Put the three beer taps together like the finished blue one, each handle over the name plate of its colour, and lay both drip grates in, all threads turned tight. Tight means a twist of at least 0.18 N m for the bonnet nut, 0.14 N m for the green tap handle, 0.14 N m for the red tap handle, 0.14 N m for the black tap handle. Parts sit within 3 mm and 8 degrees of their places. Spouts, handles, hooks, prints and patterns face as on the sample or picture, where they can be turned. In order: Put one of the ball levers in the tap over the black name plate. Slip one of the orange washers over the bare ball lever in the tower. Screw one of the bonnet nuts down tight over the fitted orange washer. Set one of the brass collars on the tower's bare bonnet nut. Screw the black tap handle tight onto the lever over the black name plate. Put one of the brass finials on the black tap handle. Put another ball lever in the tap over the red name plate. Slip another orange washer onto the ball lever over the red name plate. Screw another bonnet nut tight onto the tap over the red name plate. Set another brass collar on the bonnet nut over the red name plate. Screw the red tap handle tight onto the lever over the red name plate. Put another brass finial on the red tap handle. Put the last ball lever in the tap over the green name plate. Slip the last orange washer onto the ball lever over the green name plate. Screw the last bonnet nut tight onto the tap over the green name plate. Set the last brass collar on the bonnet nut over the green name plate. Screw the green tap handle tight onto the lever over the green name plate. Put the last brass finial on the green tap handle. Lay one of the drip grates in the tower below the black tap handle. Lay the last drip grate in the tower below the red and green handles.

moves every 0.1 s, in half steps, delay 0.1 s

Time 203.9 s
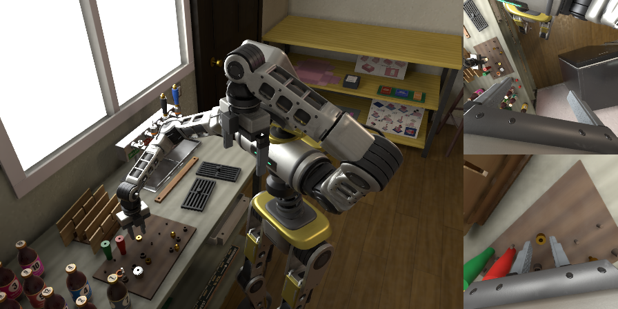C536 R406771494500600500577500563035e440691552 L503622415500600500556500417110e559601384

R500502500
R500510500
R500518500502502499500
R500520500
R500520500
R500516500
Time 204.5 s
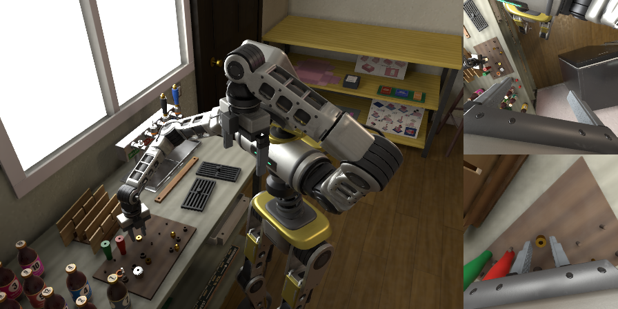C536 R406774494500600500578499563035e440693551 L503622415500600500556500417110e559601384

R500510500
hold
hold
R500500500500500500465
hold
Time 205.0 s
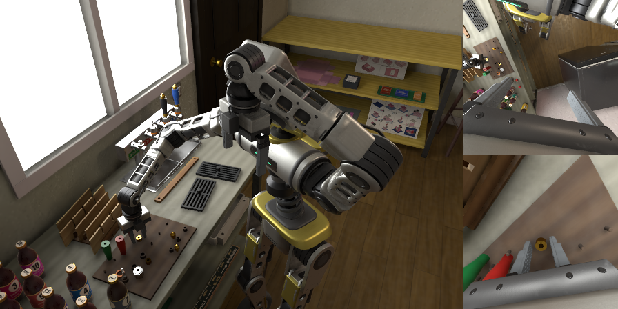C536 R406776494500600500578499563032e440694550 L503622415500600500556500417110e559601384

hold
hold
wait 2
R502484504
R502468510
R499452530
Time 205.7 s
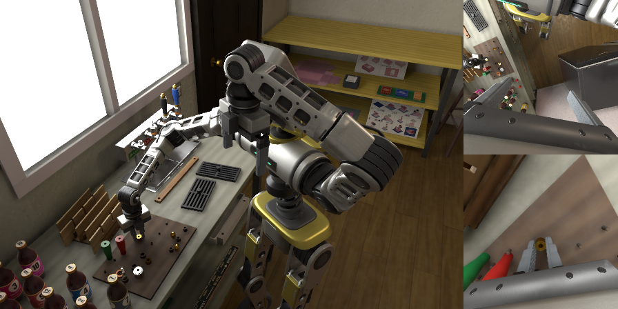C536 R406774494500600500578500563020e440693551 L503622415500600500556500417110e559601384

R501444549
R500440569
R502442584500500500500
R502444590
R503448592
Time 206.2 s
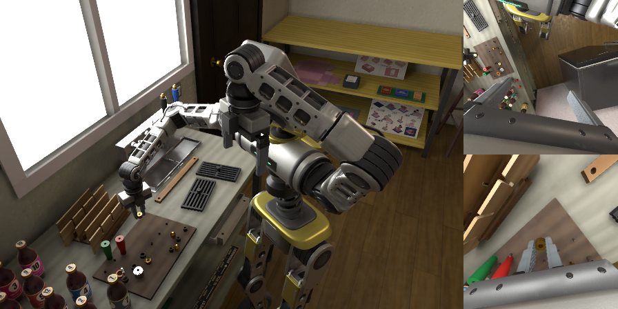C536 R406759511500600500578500562020e444681565 L503622415500600500556500417110e559601384

R501448592
R501448592
R501448592
R501448592
R501448592
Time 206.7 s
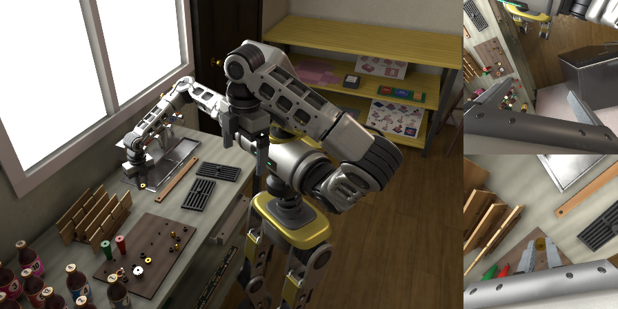C536 R406743539500600500578500562020e456658582 L503622415500600500556500417110e559601384

R502450594
R502450594
R501448592e544458517
R503448592500498500500
R504448594
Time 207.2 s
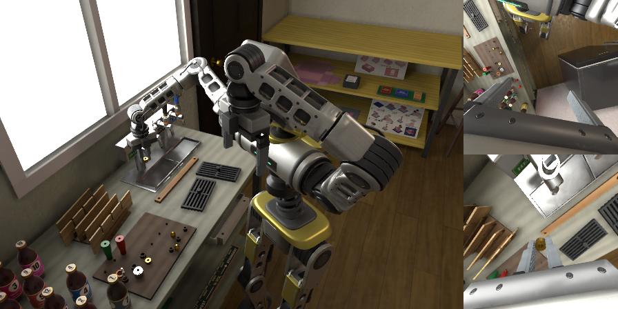C536 R407729565500600500578500563020e469644587 L503622415500600500556500417110e559601384

R502448594
R501448592
R501448592
R501448592
R502452590
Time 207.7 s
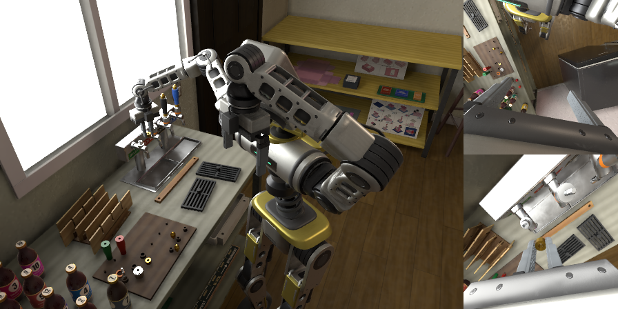C536 R407716588500600500578500563020e475638588 L503622415500600500556500417110e559601384

R501458586
R500468575
R501482560
R501500540
R500512522
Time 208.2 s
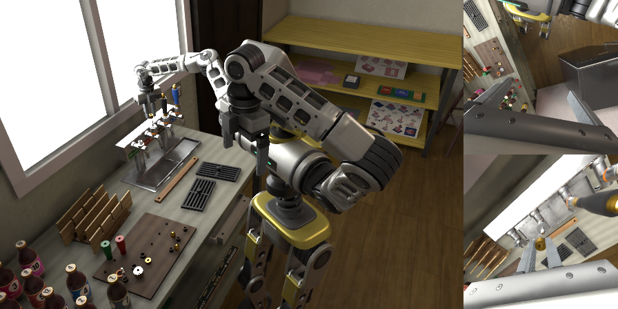C536 R407707608500600500578500563020e476638588 L503622415500600500556500417110e559601384

R499510509
R499504503502500499500
hold
hold
hold
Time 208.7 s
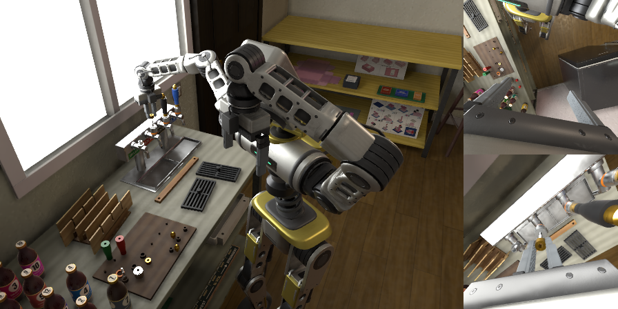C536 R407709610500600500578500563020e475640588 L503622415500600500556500417110e559601384

R500504500
R500510500
R499512498
R497510499
R500510500
R500512500
